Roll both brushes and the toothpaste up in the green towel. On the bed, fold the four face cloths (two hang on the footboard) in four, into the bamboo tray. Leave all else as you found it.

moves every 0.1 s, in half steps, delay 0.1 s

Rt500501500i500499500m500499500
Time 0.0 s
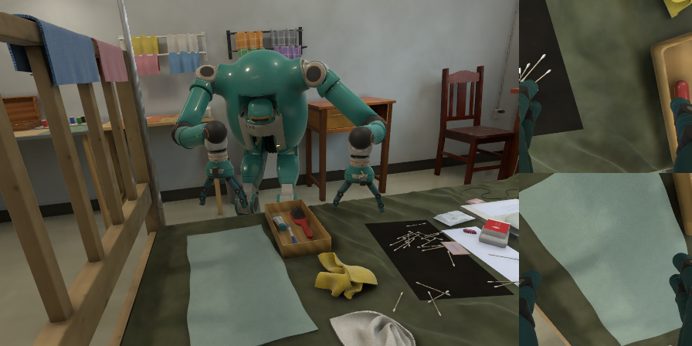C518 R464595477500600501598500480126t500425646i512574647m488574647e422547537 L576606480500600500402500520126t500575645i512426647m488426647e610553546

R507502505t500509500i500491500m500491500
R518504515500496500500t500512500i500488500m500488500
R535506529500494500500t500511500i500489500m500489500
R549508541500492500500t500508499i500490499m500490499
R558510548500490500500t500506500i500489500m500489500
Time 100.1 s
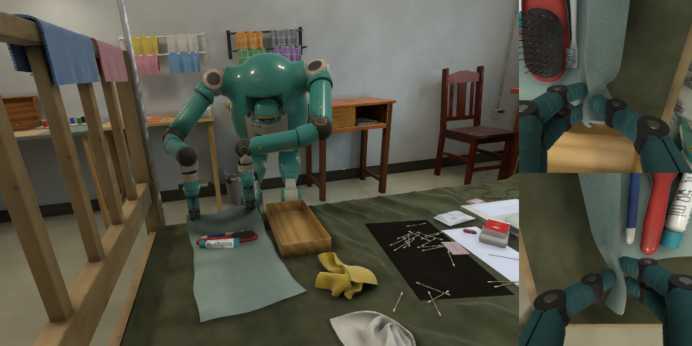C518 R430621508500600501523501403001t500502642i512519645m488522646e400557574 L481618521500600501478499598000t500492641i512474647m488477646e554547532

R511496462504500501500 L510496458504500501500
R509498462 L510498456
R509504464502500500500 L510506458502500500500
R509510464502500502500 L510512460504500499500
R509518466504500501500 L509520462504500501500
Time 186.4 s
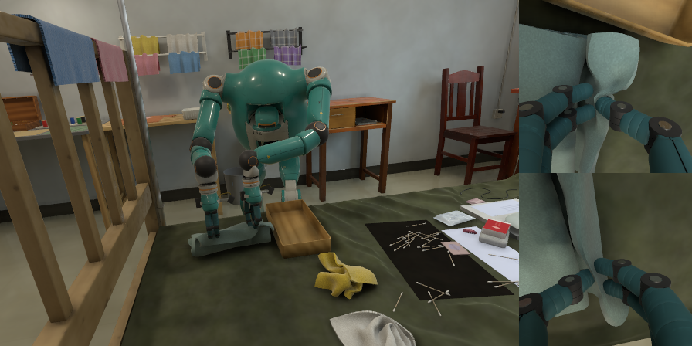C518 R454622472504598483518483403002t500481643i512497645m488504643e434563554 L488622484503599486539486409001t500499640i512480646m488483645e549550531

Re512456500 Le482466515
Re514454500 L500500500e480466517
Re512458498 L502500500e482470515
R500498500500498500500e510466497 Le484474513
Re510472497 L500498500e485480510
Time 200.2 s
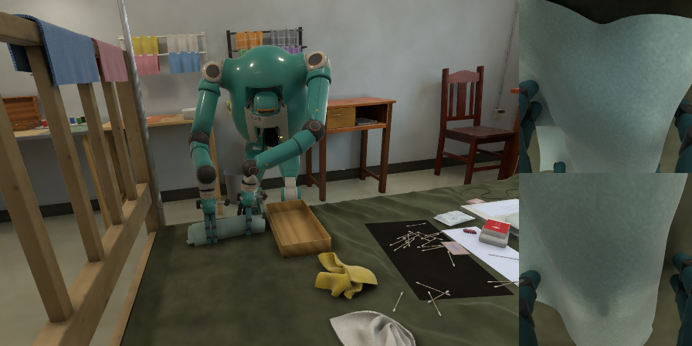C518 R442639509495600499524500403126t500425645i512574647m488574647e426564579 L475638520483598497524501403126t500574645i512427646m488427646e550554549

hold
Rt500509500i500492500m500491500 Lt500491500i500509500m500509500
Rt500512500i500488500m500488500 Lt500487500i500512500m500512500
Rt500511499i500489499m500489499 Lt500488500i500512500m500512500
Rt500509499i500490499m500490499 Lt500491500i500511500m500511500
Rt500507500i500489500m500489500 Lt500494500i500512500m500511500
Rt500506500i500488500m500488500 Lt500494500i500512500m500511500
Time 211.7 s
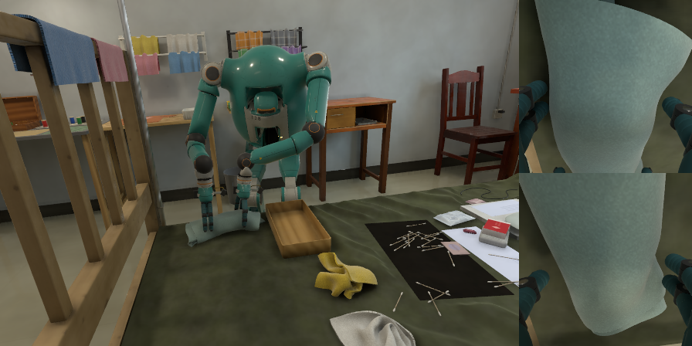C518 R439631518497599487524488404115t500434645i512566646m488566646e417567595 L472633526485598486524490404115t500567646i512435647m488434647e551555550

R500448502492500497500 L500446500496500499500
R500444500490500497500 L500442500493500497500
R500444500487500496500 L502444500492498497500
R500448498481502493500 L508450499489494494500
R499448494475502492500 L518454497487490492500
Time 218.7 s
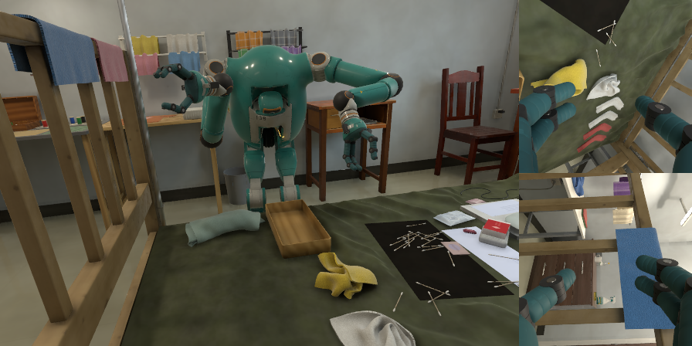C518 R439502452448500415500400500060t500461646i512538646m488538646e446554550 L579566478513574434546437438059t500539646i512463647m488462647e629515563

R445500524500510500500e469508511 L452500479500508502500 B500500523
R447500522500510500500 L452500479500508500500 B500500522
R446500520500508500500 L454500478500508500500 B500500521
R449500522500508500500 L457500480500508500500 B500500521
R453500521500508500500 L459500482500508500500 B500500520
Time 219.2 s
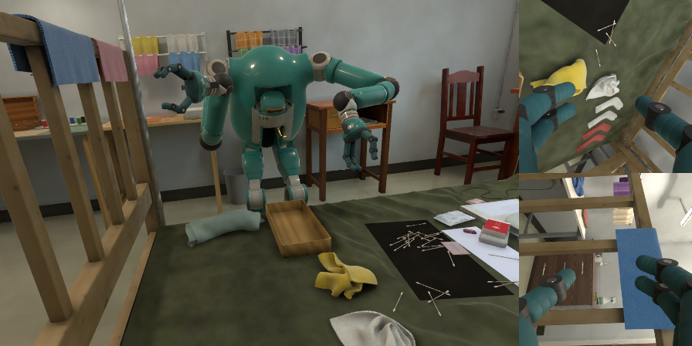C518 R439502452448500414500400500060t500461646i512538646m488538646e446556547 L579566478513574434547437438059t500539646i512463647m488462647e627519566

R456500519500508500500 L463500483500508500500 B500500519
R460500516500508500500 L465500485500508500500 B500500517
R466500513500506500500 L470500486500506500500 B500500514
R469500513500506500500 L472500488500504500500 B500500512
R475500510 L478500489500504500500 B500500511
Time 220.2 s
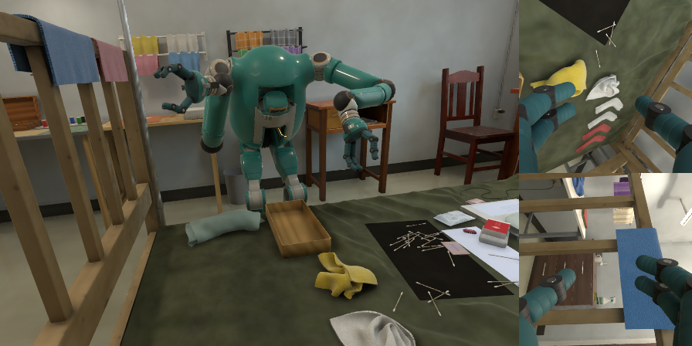C518 R439502452448500414500400500060t500461646i512538646m488538646e447558545 L579566479513574434547437438059t500539646i512463647m488462647e625521569

hold
hold
R495486493501498496500t500495500i500505500m500505500
R488470486503498490500t500488500i500512500m500512500
R480452477501498482500
R476438471503496477500m500508500
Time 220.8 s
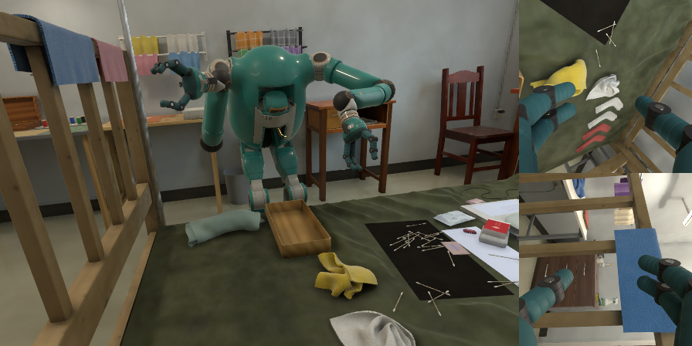C518 R438499450449503414497400499069t500456646i512542647m488542647e447556542 L579566479513574434547437438059t500539646i512463647m488462647e625521569

R471432470504494473500
R472434472504494473500
R472438476502494475500
R471440480502496475500
R472442486504496473500
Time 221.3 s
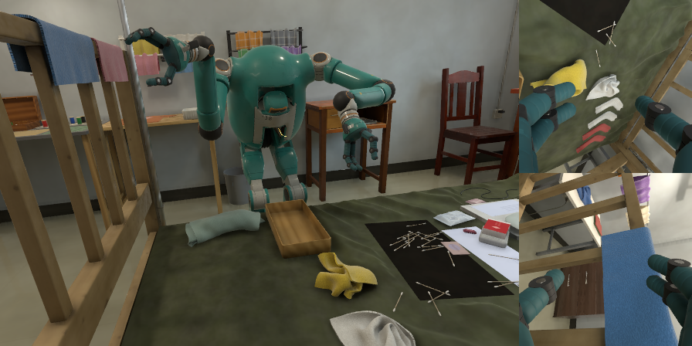C518 R430480442456517412472404495083t500449646i512549646m488550647e452535524 L579566479513574434547437438059t500539646i512463647m488462647e625521569

R472444490506498471500
R473444492506500471500
R471444494506500471500
R469446494504500471500
R469448496504500469500
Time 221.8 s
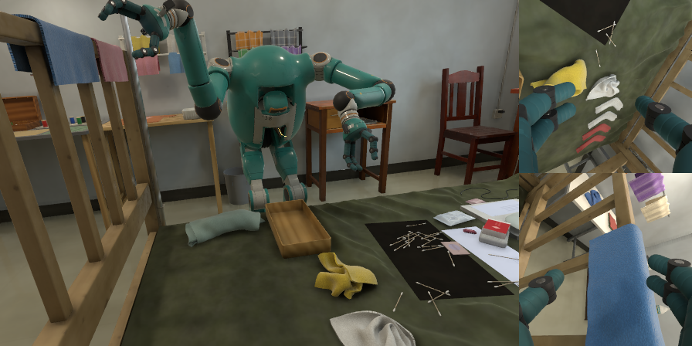C518 R422465439463533413447416490083t500449646i512549646m488550647e453513514 L579566479513574434547437438059t500539646i512463647m488462647e625521569

R467456497506500469500
R465464497506500471500
R465476495506500471500
R463486493506500471500
R460492492506500473500
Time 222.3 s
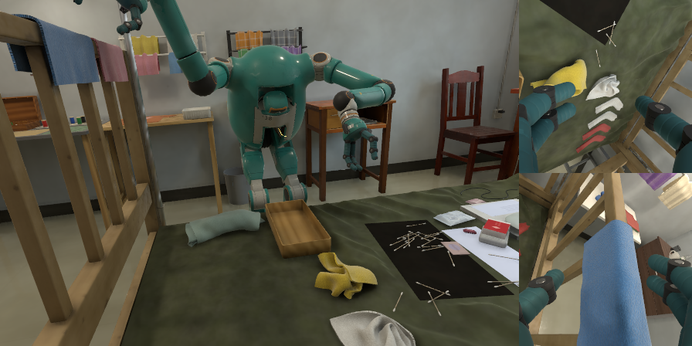C518 R413456438475547415426435486083t500449646i512549646m488550647e450494511 L579566479513574434547437438059t500539646i512463647m488462647e625521569

R456498492506500473500
R454500493506502471500
R452500493508502471500
R454500493506500475500
R458500492505500477500
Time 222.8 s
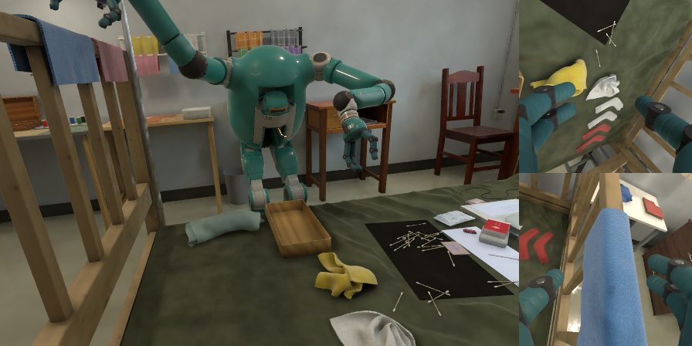C518 R402456436487557419412455483083t500449646i512549646m488550647e444483512 L579566479513574434547437438059t500539646i512463647m488462647e625521569

R469502494504502483500
R479502497503502490500
R490500497501500496500
hold
hold
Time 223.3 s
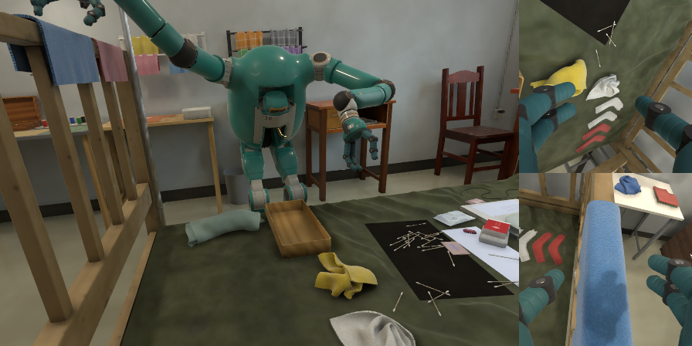C518 R395456435495561421407469482083t500449646i512549646m488550647e437475514 L579566479513574434547437438059t500539646i512463647m488462647e625521569

R502500500
hold
R499504494500500498500
R496508486502500498500
R495516481502500498500
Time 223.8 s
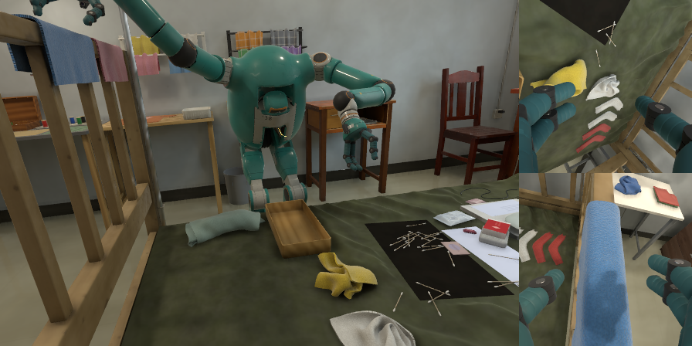C518 R395457434495561421406469482083t500449646i512549646m488550647e436474514 L579566479513574434547437438059t500539646i512463647m488462647e625521569

R497522476502502498500
R495526477504502497500
R495526481502500498500
R496528486500500498500
R498530488500500498500
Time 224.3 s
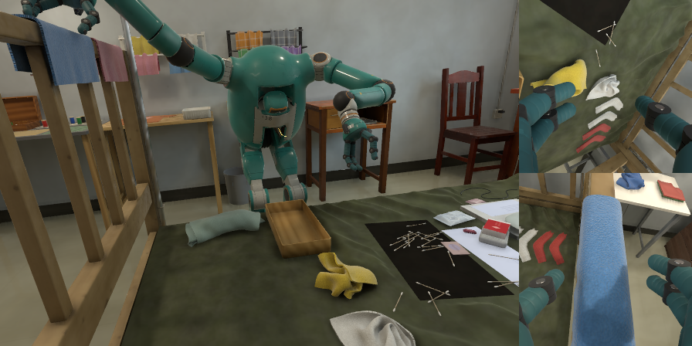C518 R393463428496563422406472482083t500449646i512549646m488550647e435476515 L579566479513574434547437438059t500539646i512463647m488462647e625521569

R499530490
R499528492
R499522496
R500516498
hold
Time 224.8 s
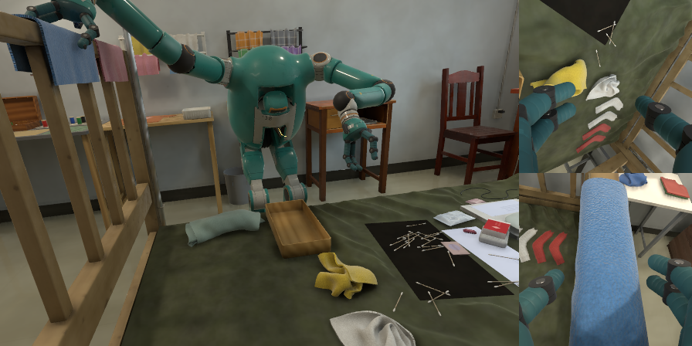C518 R393470426497563422405473482083t500449646i512549646m488550647e435480514 L579566479513574434547437438059t500539646i512463647m488462647e625521569

hold
R500500500
hold
Rt500506500i500495500m500496500
Rt500507500m500495500
Rt500505500i500495500m500495500
Ri500495500m500495500
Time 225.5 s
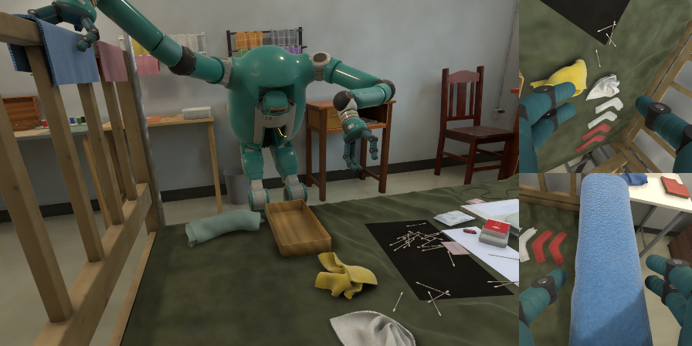C518 R393471426497563422405473482074t500454646i512546646m488546647e435481514 L579566479513574434547437438059t500539646i512463647m488462647e625521569

Ri500495500m500495500
Rt500501500i500495500m500495500
Rt500502500i500495500m500495500
Rt500504500i500495500m500495500
Rt500505500i500495500m500495500
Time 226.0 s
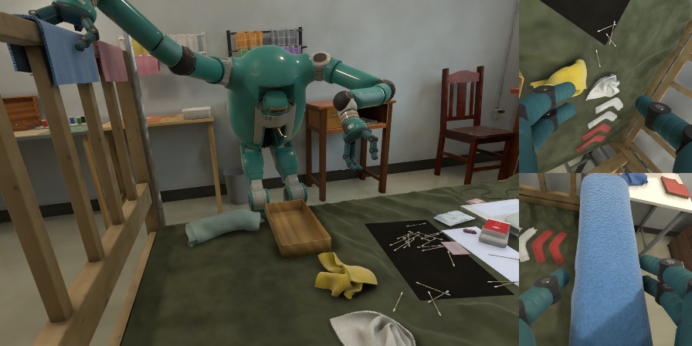C518 R393471426497563422405473482066t500456646i512539646m488540647e435481514 L579566479513574434547437438059t500539646i512463647m488462647e625521569

Rt500505500i500495500m500495500
Rt500505500i500495500m500495500
Rt500505500i500495500m500495500
Rt500505500i500495500m500495500
Rt500505500i500495500m500495500
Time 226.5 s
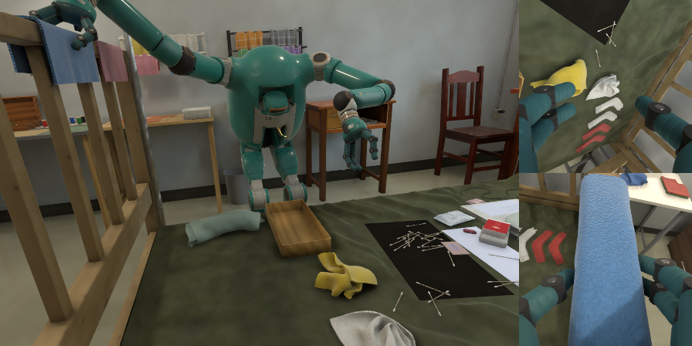C518 R393471426496563422405473482055t500463646i512536647m488533647e435481514 L579566479513574434547437438059t500539646i512463647m488462647e625521569

Rt500505500m500495500
Rt500505500i500495500m500495500
Rt500501500i500499500m500494500
hold
Rt500501499m500493499
Rt500504499i500497499m500496499
Rt500508498i500494499m500494498
Rt500511498i500492499m500491498
Ri500492499
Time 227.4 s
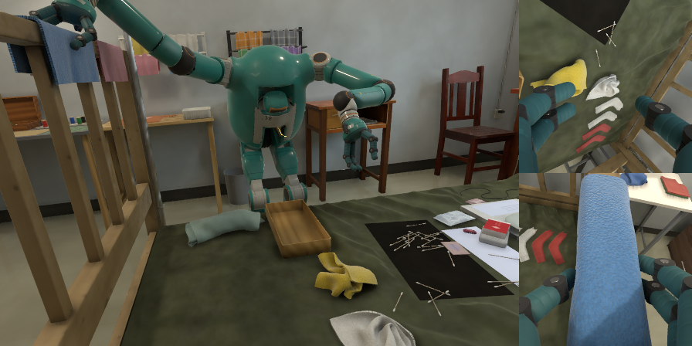C518 R393471426497563422405473482050t500465645i512535647m488530647e435481514 L579566479513574434547437438059t500539646i512463647m488462647e625521569

hold
hold
R502496500502500498500
R500494500
R500492500499500496500
R500488502t500510498
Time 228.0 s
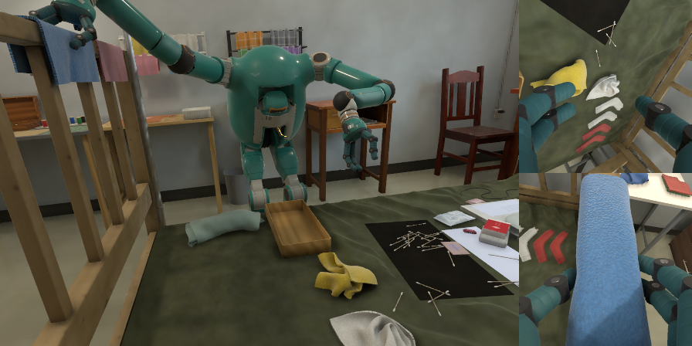C518 R393471426497564423405474482050t500466645i512535647m488530647e435480514 L579566479513574434547437438059t500539646i512463647m488462647e625521569

R502488502500500498500
R502488502500500498500
R500488502
R500488502500498498500
R500490502500500498500
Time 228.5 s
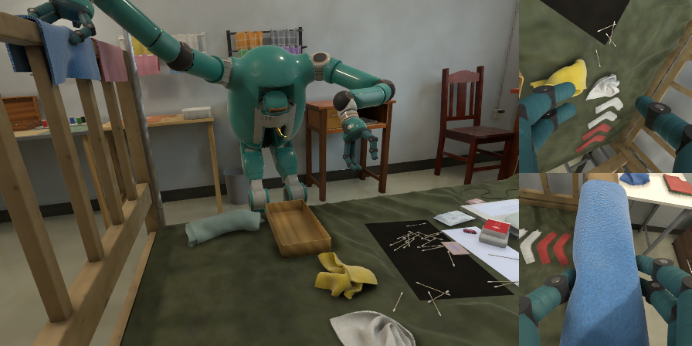C518 R393469426499564423404477482049t500466645i512534647m488530647e434476515 L579566479513574434547437438059t500539646i512463647m488462647e625521569

R500490502500500498500
R500490502500500498500i500494499
R500490502499500496500t500510498
R500490502m500490497
R500490502500500498500t500510498m500489497
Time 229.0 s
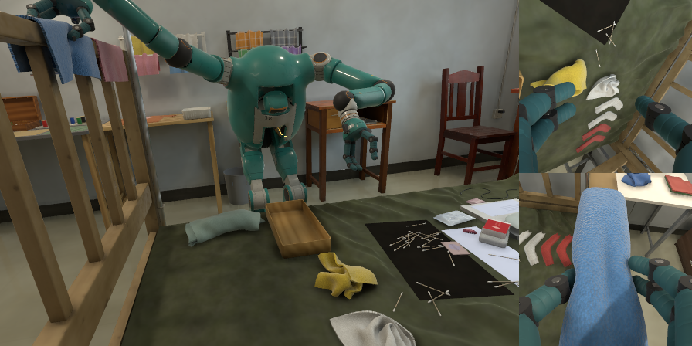C518 R393467426501564423404479482046t500467645i512530646m488531648e433474515 L579566479513574434547437438059t500539646i512463647m488462647e625521569

R500490502500500498500i500497499
R501490504500500498500
R501490504500500498500
R500490502499500496500t500510498
R500490502
